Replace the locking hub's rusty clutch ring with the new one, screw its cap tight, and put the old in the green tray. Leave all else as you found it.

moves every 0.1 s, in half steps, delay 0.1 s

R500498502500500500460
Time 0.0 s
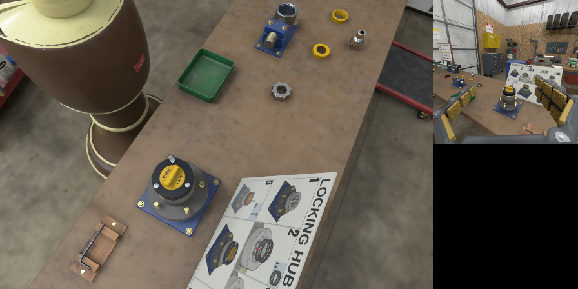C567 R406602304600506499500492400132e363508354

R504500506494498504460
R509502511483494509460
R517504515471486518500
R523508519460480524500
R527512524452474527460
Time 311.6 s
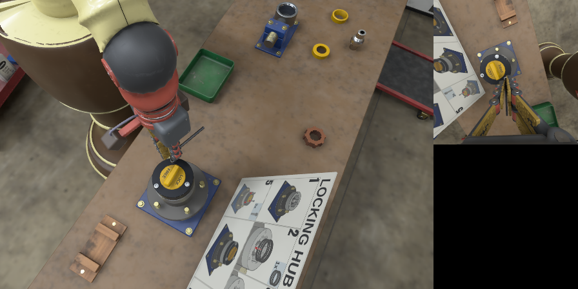C567 R476635308501600500439501579004e428497374

R500496498500620498500
R498496496500620498500
R496496498500620498500
R496496498502622498500
R494496498502622498500
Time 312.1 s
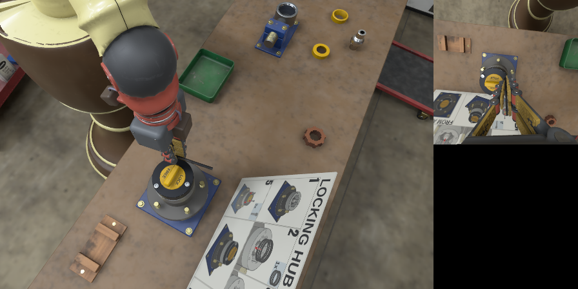C567 R476635306501600499544500590004e429498373

R494496500500620500500
R494496502500620500500
R492496503500620498500
R492498503500622498500
R492498505502622498500
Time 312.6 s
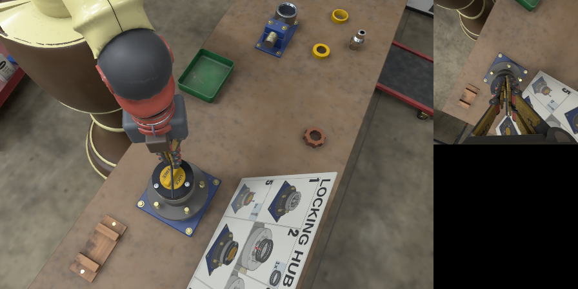C567 R475635305501600499600499501004e428498373

R494498506502620498500
R494496508502620498500
R495496510500622500500
R497496510500622500500
R497496510502620498500
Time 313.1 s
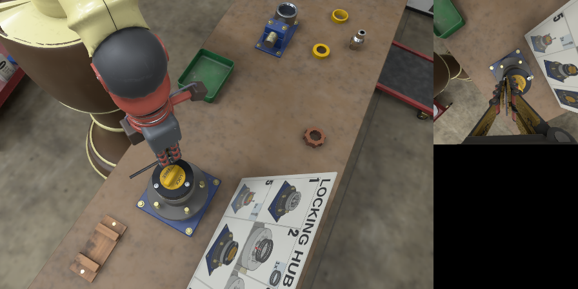C567 R473635306500600499545499411004e427497373

R499498510502616496500
R499496508502600498500
R501496508500574500500
R502490506500536500500
R500484504500500500500
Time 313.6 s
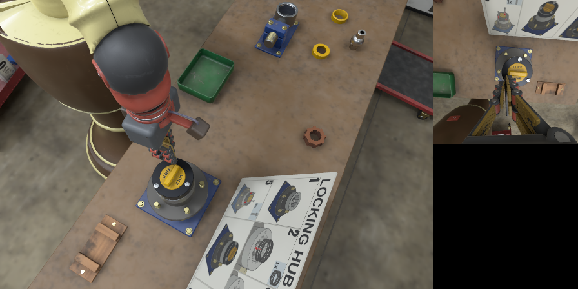C567 R473635308500600499461499408004e427497374

R498484502500462500500
R498490498500430500500
R498496496500408500500
R498496494500396500500
R500496496500392500500
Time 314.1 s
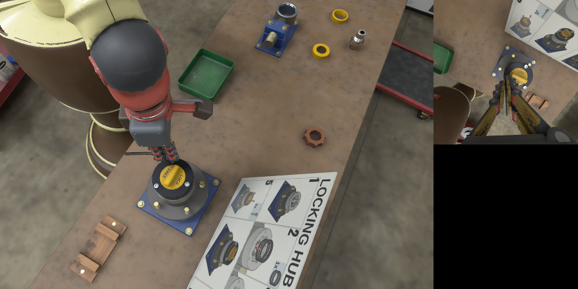C567 R473634307501600500513500401004e427497374

R502496498500390502500
R502496500498390502500
R504496498498390500500
R504496500500390500500
R504496500500390502500
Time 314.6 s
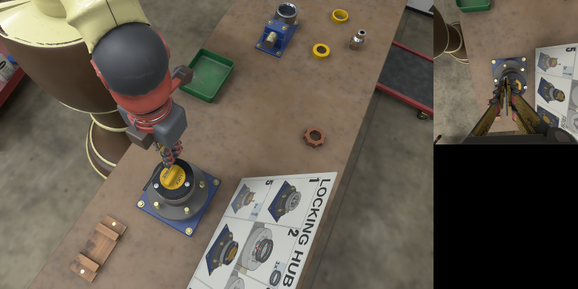C567 R474634306501600500591499458004e427497373

R504496502500390502500
R504496504500390502500
R504496504500390500500
R504496504498390500500
R502496506498390500500
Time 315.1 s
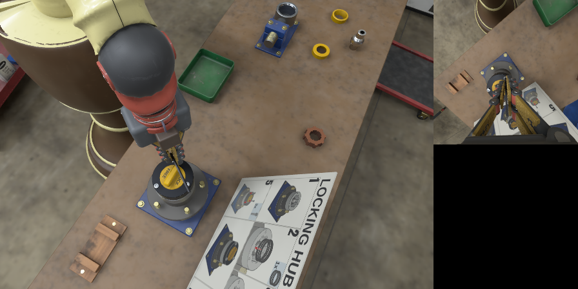C567 R476633306501600500584500555004e428497373

R501496508500388502500
R501496508500388502500
R501498508500390502500
R499498508500390500500
R497496508500390500500
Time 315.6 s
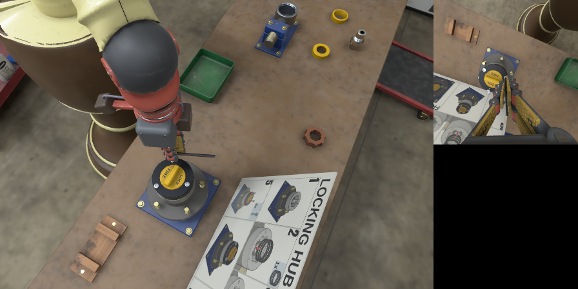C567 R476634307500600500497500600004e428497374

R495494508498390500500
R495496508498390500500
R495496508500390502500
R496498506500390502500
R496498504500396500500
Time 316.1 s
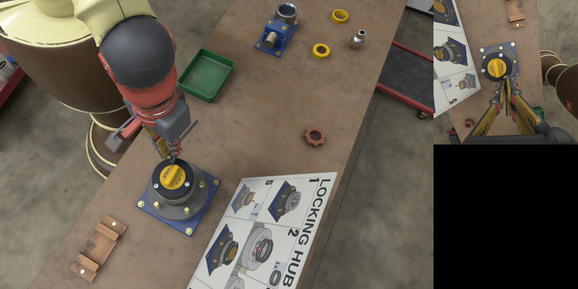C567 R476633308500600500414500550004e428497375

R494496504500408500500
R494496504498428500500
R496498504498450500500
R498502504500474500500
R498504502
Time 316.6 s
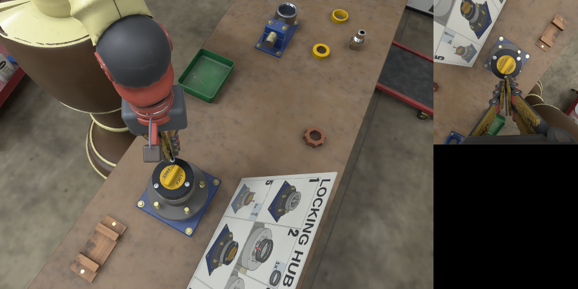C567 R475634309501600499401501486004e427496375

R498506502
R498504502500500500500
hold
hold
R500498504
hold
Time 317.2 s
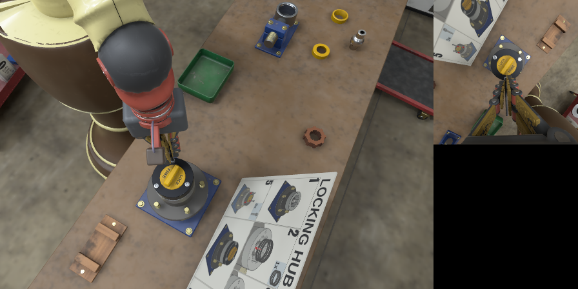C567 R475635308501600500401501484004e428497374

R500498504500504500500
R500498504500524500500
R502496502500550498500
R504496502500578498500
R504496502500598498500
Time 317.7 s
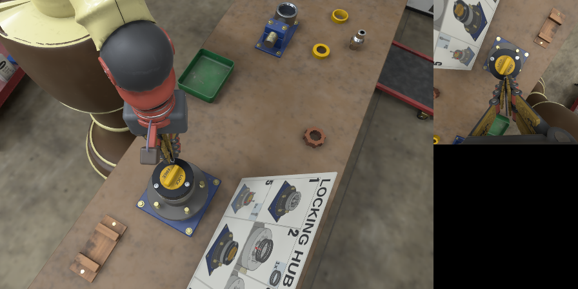C567 R475635308500600500400500502004e428497374

R504496500500610498500
R504496498500618498500
R502496498502620498500
R502496498500620498500
R500496498500620498500
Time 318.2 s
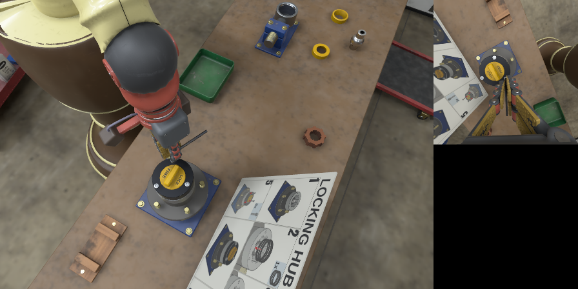C567 R476635308500600500448500586004e429498373

R498496498500622498500
R498496498500622498500
R496496498500620498500
R494496498502620498500
R494496500502622498500
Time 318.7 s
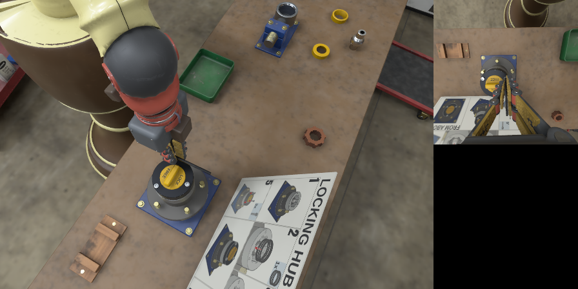C567 R476635306500600499554500584004e429498373

R494498502500622498500
R492498501500620500500
R492498503500620498500
R492498505502620498500
R494498508500622498500
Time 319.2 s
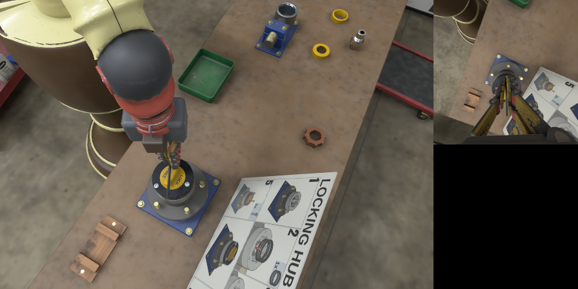C567 R475635305501600499599499489004e428498372

R494498508502622500500
R495498510502620500500
R497498510502620498500
R497498510500620498500
R499498510500618498500
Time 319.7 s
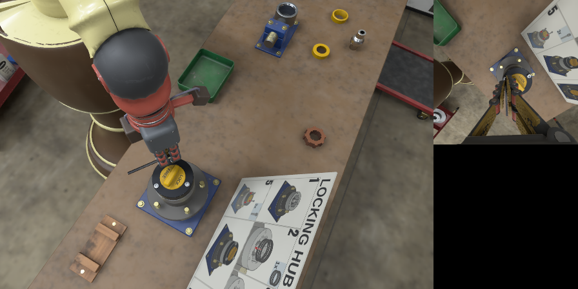C567 R473636306500600500534500406004e427498373

R501498510500600498500
R501496508500574500500
R500490506
R500484504502498498500
R498484502502462498500
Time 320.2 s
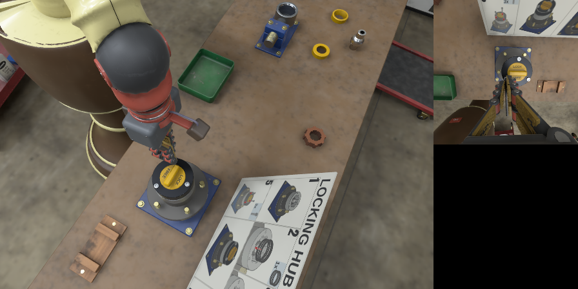C567 R473635308500600499460499408004e427497374

R498490498500432500500
R498496496498408502500
R500496496500396502500
R500496496500392500500
R500496496500390500500
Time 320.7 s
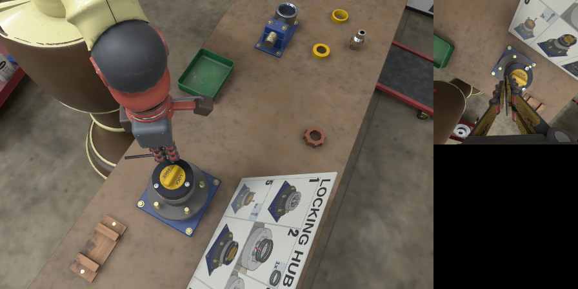C567 R474634307500600500523500403004e427497374

R502496498498390500500
R504496500498390502500
R504496500500390502500
R504496500500390502500
R504496500500390500500
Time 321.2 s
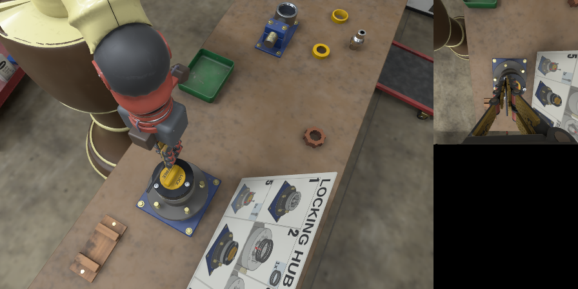C567 R475634306500600500595500467004e428497373

R504496502500388500500
R504496504500388502500
R504496506498390502500
R503496508498390500500
R501496508500390500500
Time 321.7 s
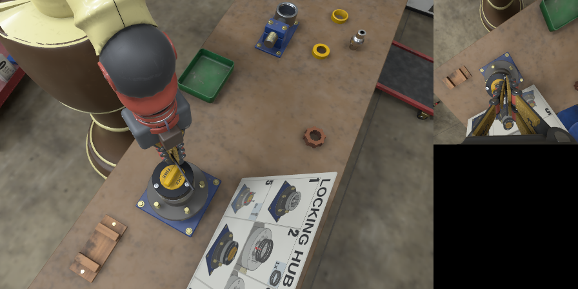C567 R476634306500600500577500563004e428498373

R499496508500390502500
R500496506500390502500
R499496508500390500500
R499496508500390500500
R497498508498388500500
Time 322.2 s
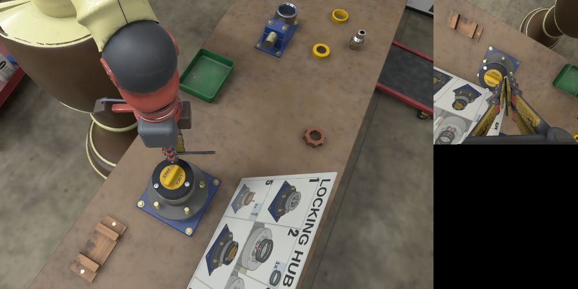C567 R476634307500600500487500599004e428497374

R495496508498388502500
R494496508498390502500
R496496506500392500500
R494498506500398500500
R494498504500406502500
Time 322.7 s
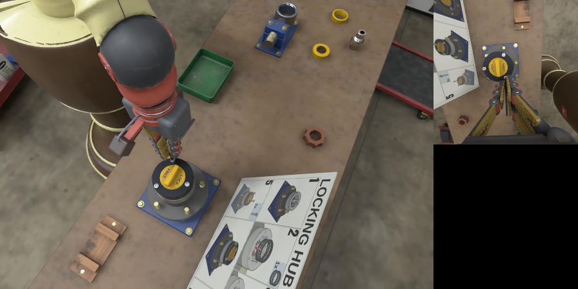C567 R476634308501600500409501542004e428497375

R496498504500428502500
R498498504500450500500
R498500502500474500500
R496504502
R498506502
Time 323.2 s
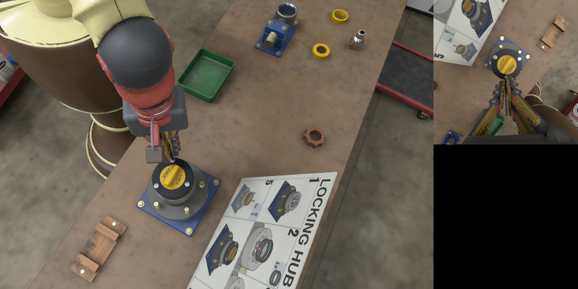C567 R475634309500600500401500485004e427497375

R500504504
R500500504
hold
hold
R500498502500524498500
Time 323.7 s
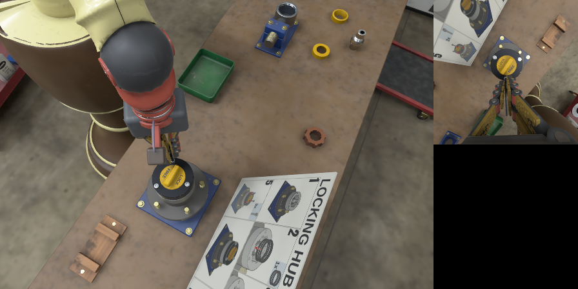C567 R475636308500600500401500485004e428497374

R502496502500552498500
R504496502500578498500
R504496500500596500500
R504496500500602498500
R504496500500600498500
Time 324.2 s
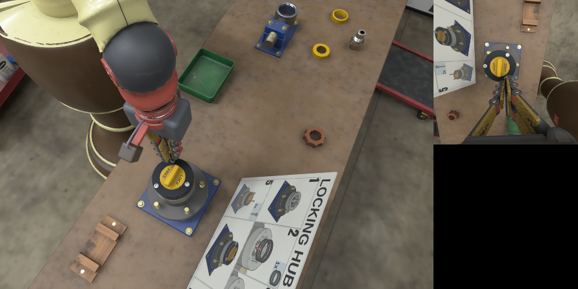C567 R476636308500600500411500545004e428498374

R502496500500592498500
R502496500500584498500
R500496500500570498500
R500496500500558500500
R500496500500552500500
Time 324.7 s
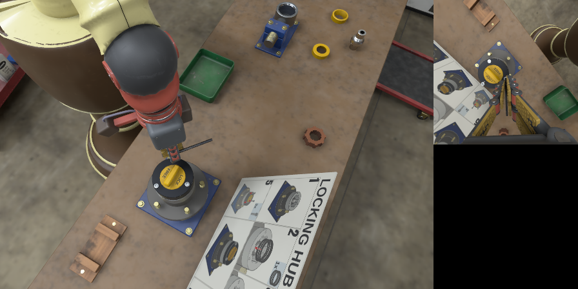C567 R476636307501600500466500594004e429498373

R500496500500552498500
R498496500500552498500
R498498500500552498500
R498498500500552500500
R498498500500554500500
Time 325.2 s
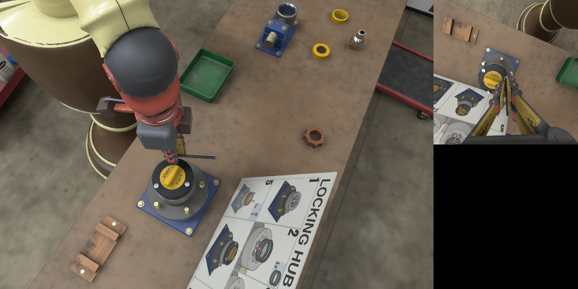C567 R476636307500600500513500599004e429498373

R498498502500554498500
R498498502500552498500
R498498502500540498500
R498498502500528498500
R498498502500522498500
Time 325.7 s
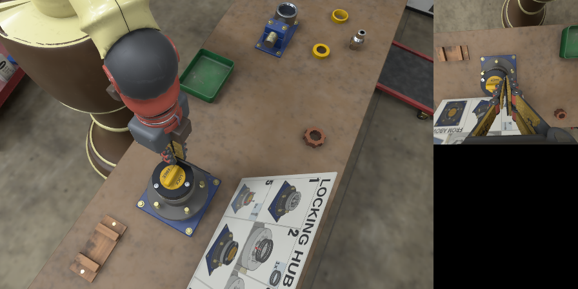C567 R476636306500600500550500586004e429498372

R498498502500520498500
R498498502500520498500
R498498502500522498500
R498498502500522498500
R498498502500522498500
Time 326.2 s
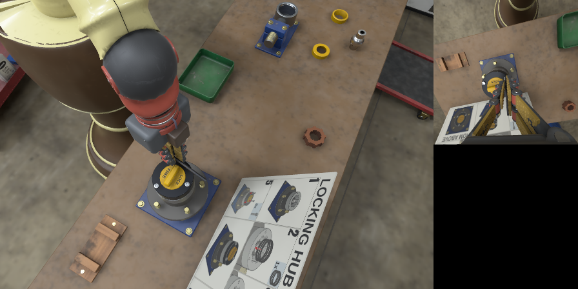C567 R476636306500600500563500578004e429498372

R498498504500522498500
R498498504500522498500
R498496502500500500500
hold
hold
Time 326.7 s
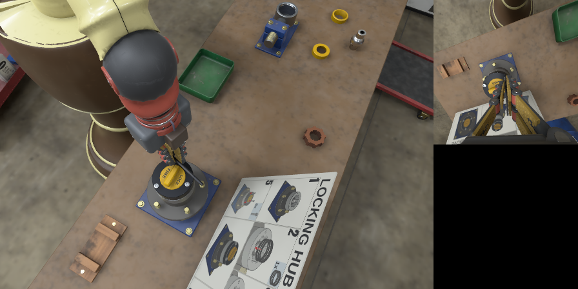C567 R476636306500600500569500573004e429498372

hold
hold
R500496504500498500500
R500496504500488500500
R500496504500478500500
R500490504500478500500
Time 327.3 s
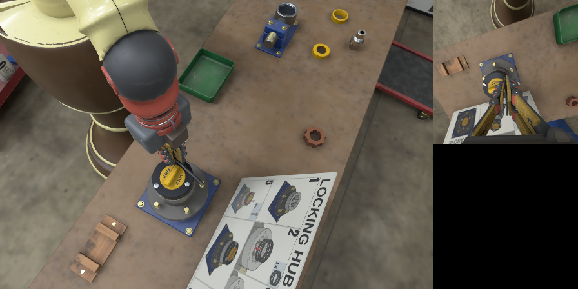C567 R476636306500600500566500575004e429498372

R500482504500482500500
R500478504498474500500
R500478506500462502500
R502478504500454502500
R502478500500450500500
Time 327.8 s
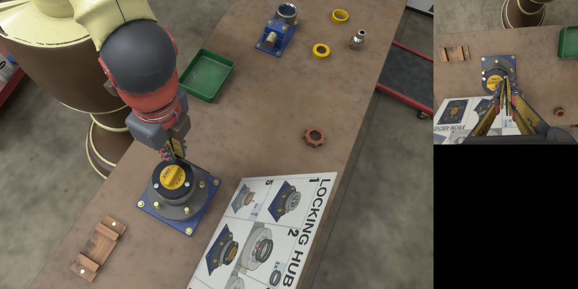C567 R476632306500600500546500589004e428497374

R506484494500446500500
R509492489500440500500
R515496481500438500500
R518498475500436500500
R518496473498436500500
